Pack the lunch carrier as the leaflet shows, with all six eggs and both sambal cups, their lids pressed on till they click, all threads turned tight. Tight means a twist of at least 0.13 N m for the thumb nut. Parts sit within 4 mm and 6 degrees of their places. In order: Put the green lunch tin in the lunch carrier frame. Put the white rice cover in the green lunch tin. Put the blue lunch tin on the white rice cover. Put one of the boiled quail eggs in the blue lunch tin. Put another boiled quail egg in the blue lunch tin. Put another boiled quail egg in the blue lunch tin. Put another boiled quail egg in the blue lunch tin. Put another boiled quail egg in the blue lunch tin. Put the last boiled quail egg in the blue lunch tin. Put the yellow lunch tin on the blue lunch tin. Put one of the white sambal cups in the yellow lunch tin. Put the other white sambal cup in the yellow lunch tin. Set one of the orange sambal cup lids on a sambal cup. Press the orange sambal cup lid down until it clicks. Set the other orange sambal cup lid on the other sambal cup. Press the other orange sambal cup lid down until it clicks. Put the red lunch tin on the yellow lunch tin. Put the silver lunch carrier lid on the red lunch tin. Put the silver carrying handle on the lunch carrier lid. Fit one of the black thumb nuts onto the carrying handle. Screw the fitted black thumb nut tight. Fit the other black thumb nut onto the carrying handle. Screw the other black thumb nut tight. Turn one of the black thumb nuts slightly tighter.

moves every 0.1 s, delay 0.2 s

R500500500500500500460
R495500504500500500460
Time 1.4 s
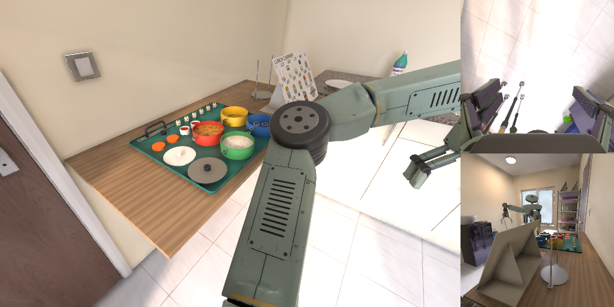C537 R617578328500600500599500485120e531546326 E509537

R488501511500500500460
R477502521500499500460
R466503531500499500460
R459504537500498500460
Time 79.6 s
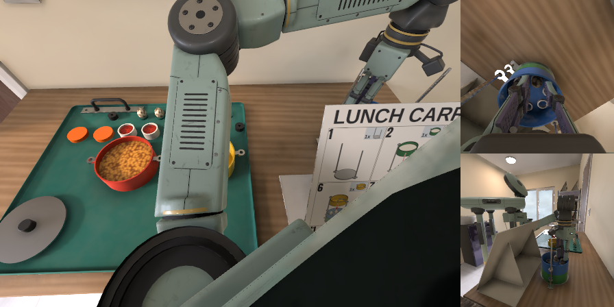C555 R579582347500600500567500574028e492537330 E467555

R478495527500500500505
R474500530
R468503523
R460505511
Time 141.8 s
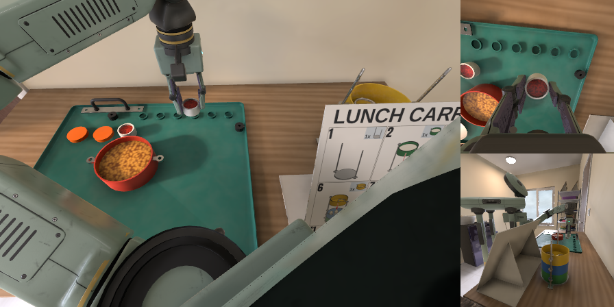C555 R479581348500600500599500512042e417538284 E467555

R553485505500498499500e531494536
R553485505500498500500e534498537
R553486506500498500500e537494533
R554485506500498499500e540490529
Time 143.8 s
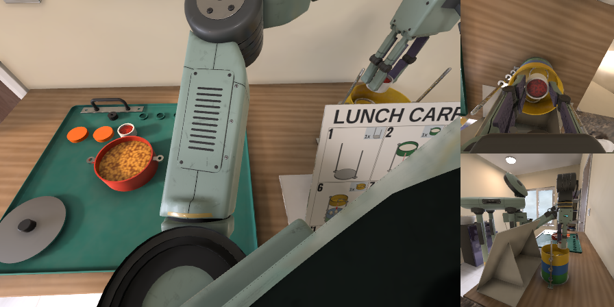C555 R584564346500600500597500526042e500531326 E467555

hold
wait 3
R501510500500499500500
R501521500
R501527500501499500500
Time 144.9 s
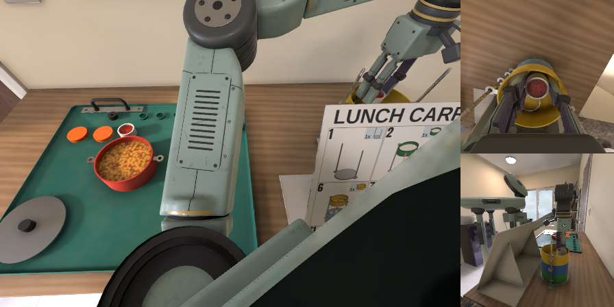C555 R584574346500600501596500527042e498534329 E467555

hold
hold
hold
hold
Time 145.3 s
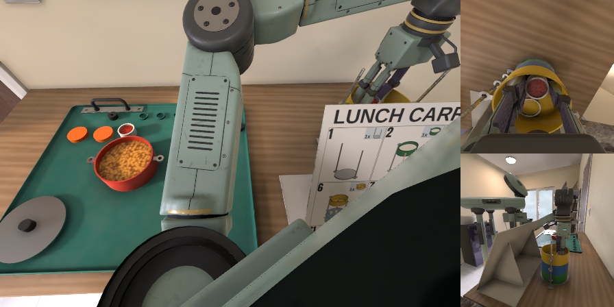C555 R584577346500600500596500527042e498536330 E467555

R500500500500500500505
hold
hold
hold
R500495500
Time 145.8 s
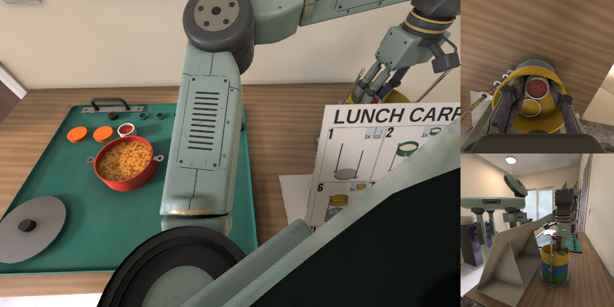C555 R584577346500600500596500527047e498536329 E467555

R500485500
R500474501
R499467502
R492471508
R482483517
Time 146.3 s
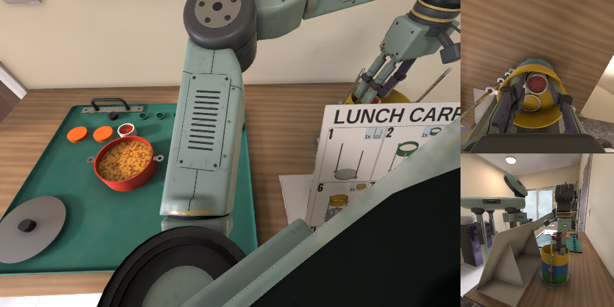C555 R584571346500600500596500527047e499534328 E467555

R473495524500501500509
R470501524
R464504518500502500500
R456506506
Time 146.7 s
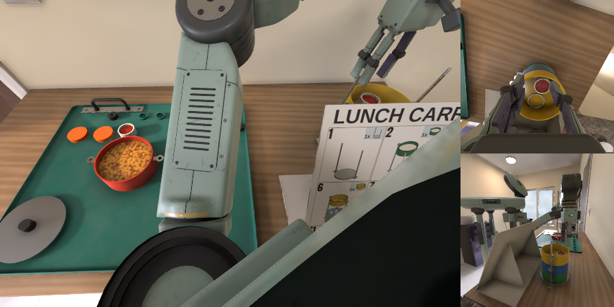C555 R578563352500600500596500526048e496531327 E467555

R449508498500502500500
R445510495
R444511495499502501500
R443511494
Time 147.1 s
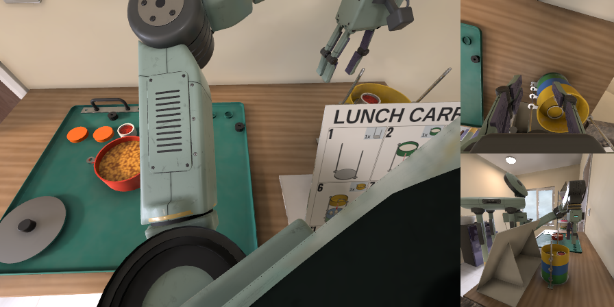C555 R563565357500600501597499524056e479533327 E467555

R444510494500502501500
R444510494e450509480
R444510495499502500500e452511478
R443511495
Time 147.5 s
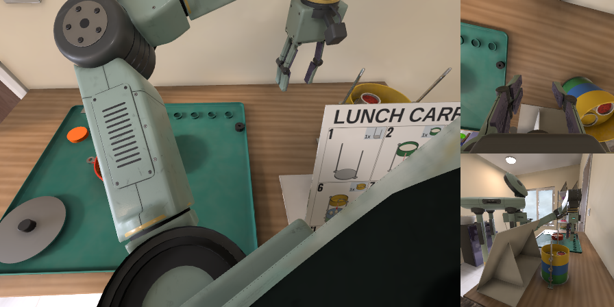C555 R536570354500600501598500521056e456537322 E467555

R443511495499502501500
R444511495
R444510495499502501500e462503463
R445510495e465500460
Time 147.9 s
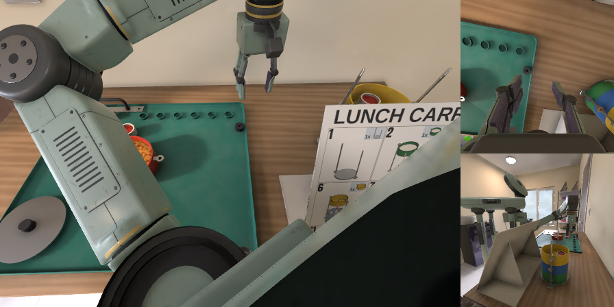C555 R513574352501600501598499519056e436542312 E467555

R445510494500502500500e468500458
R445511495500502500500e472501458
R444511495e475506461
R445510495499501501500e479505462
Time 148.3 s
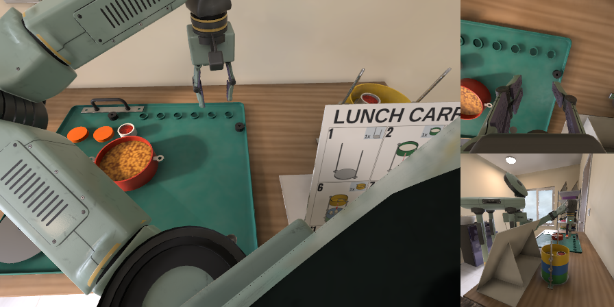C555 R489579350501600501599499516056e421545296 E467555

R445510495500502501500e483501461
R444509495500502501500e484506463
R445509495500502500500e487508468
R444511495e491500466
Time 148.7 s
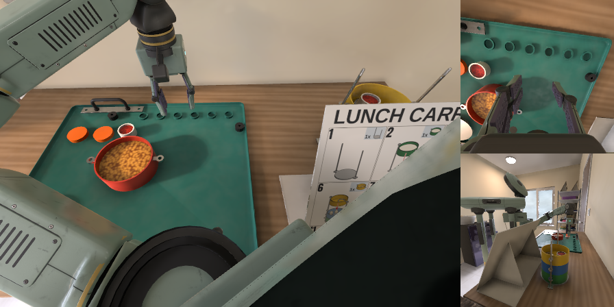C555 R465583348500600500599500514056e411546279 E467555

R446511495500501501500e493499469
R450509495500502501500e494505476
R459507496
R473505498
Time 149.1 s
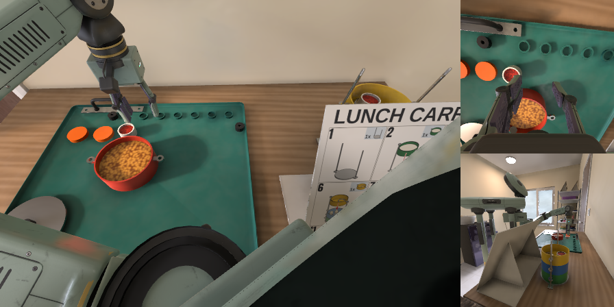C555 R442588345501600500599499512056e407548265 E467555

R486502499
hold
R499500500
hold
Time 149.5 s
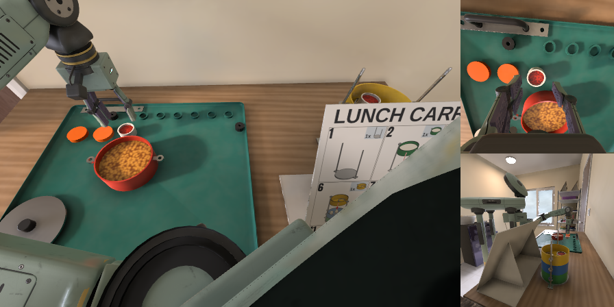C555 R429590344501600500599499510056e405551260 E467555

hold
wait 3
R500508500
R501517500
R501524500500501500500
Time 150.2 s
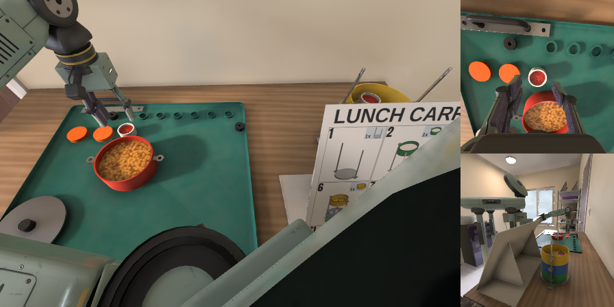C555 R429590344500600500599500510056e405550260 E467555

R500524500
R500519500
R500511500
R500506500
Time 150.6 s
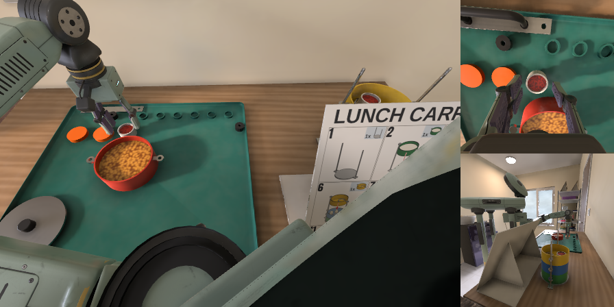C555 R429598344500600500600500509056e404555259 E467555

hold
hold
R500499500500500500484
hold
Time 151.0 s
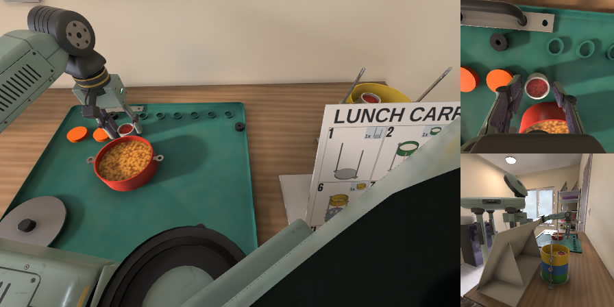C555 R429602344500600500600500509056e403556259 E467555

R500500500
hold
hold
hold
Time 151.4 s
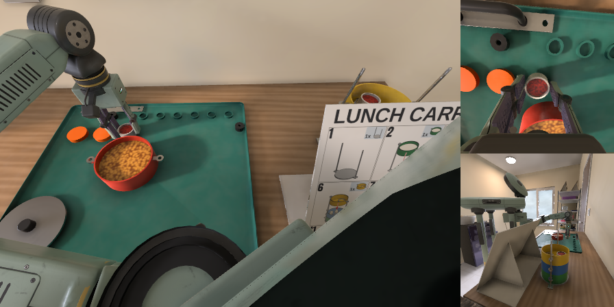C555 R429601344500600500600500510043e403556259 E467555

hold
hold
R500490500
R502479500
R509470499
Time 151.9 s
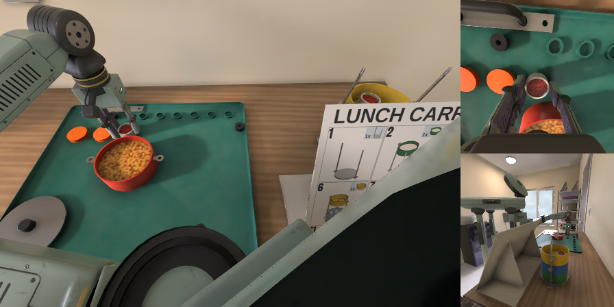C555 R429601344500600500600500510042e403556259 E467555

R519467498500501500500
R533469497500502500500
R544475495500503500500
R552479493500504500500
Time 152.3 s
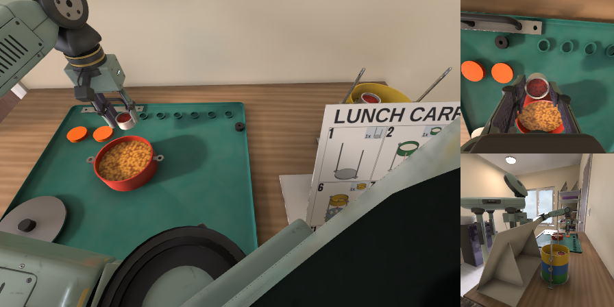C555 R433590344500600500600500509042e405551260 E467555

R554483492499504500500
R555486491499503500500e511480517
R555487491500503499500e512480517
R554487490500503499500
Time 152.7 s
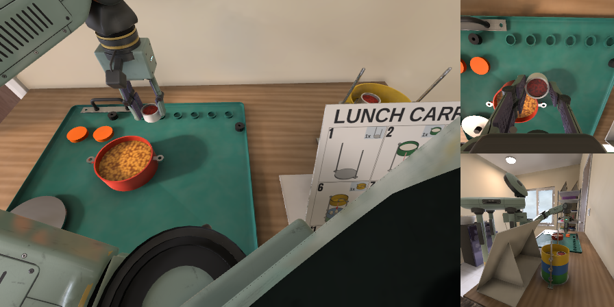C555 R456580341499600500600501503042e409543266 E467555

R554488490500504499500
R554488491500504499500
R555489491499503499500e518493534
R556488490499503499500e521496539
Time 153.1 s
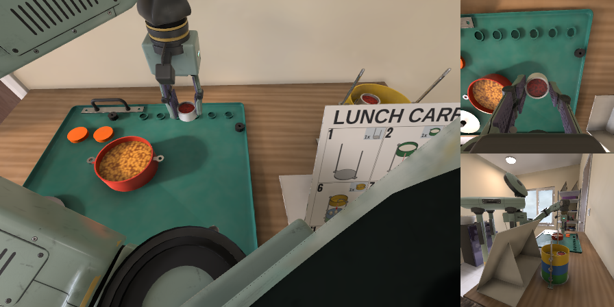C555 R479575336499600500600501498042e415535274 E467555

R554489491500503499500e523501542
R555488490500504499500e528497541
R556488490500504499500e533499544
R554489491500503500500e536496540
